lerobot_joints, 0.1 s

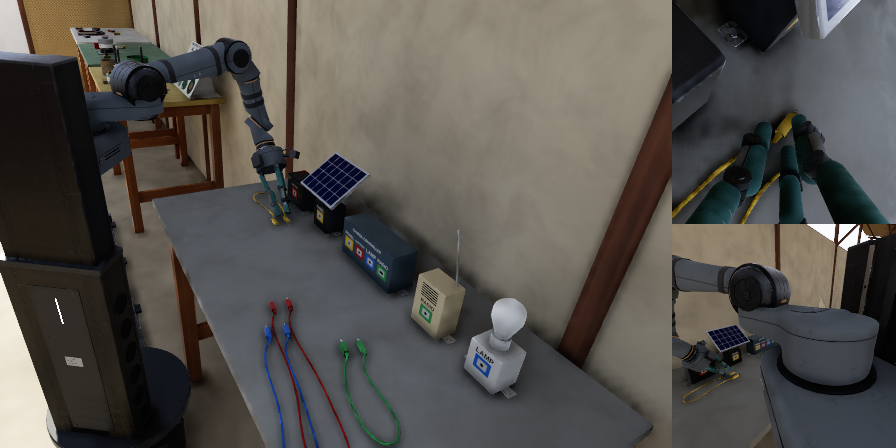R joints 62 -24 73 92 -74 55 -125, 280 -484 30, -52 -39 -76, -61 -45 65, 24. Torso joints 860. Base. Camera -974 -715 690, 87 4 -48, 9 -99 7
{"j1.pos": 61.6, "j2.pos": -23.9, "j3.pos": 72.8, "j4.pos": 92.0, "j5.pos": -73.7, "j6.pos": 54.6, "j7.pos": -124.8, "grip.pos": 19, "t1.pos": 860.3, "forward.pos": 0.0, "left.pos": 0.0, "turn_left.pos": 0.0}

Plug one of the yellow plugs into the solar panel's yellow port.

{"j1.pos": 61.8, "j2.pos": -24.0, "j3.pos": 73.5, "j4.pos": 91.8, "j5.pos": -74.3, "j6.pos": 54.1, "j7.pos": -124.0, "grip.pos": 19, "t1.pos": 860.3, "forward.pos": 0.0, "left.pos": 0.0, "turn_left.pos": 0.0}
